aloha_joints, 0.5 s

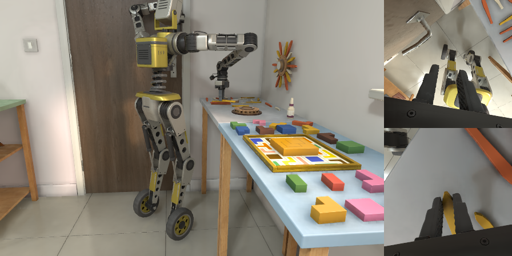R joints 94 55 -124 126 -107 64 -29, 320 -214 880, 0 0 -100, 97 24 0, 16. L joints -13 139 50 103 -36 100 -134, 320 210 1300, 0 0 -100, 0 -100 0, 28. Torso joints 465. Base. Camera -1053 -1295 1145, 69 68 -26, 70 -71 0
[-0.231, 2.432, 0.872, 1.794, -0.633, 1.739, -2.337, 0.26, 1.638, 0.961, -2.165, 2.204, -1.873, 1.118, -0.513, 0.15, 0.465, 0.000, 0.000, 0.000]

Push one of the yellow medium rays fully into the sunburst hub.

[-0.231, 2.432, 0.872, 1.794, -0.633, 1.739, -2.337, 0.26, 1.631, 1.081, -2.137, 2.136, -1.837, 1.127, -0.330, 0.00, 0.465, 0.000, 0.000, 0.000]
